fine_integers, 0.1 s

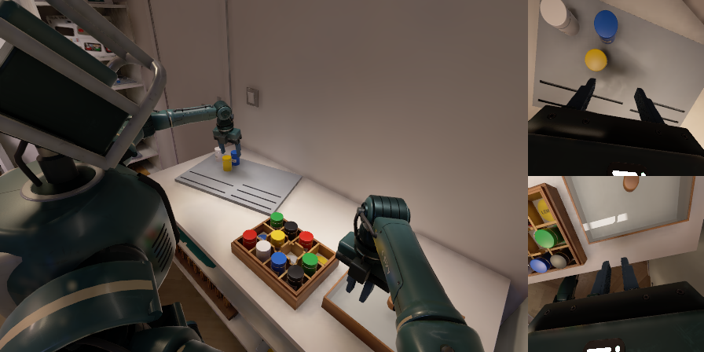R 469 -223 1012, 0 0 -100, 26 -97 0, 20. L 504 553 978, 18 13 -97, 61 -79 1, 70. Base. Camera 127 -414 1500, 42 74 -53, 88 -48 2
46860,-22300,101159,-31135,-4149,35,1965,50432,55284,97764,-28929,-9894,-3302,6964,0,0,0

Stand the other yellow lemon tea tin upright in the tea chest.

46876,-22299,101175,-31142,-4147,10,1965,50581,59940,96969,-28477,-11150,-2972,6964,-25,13,0
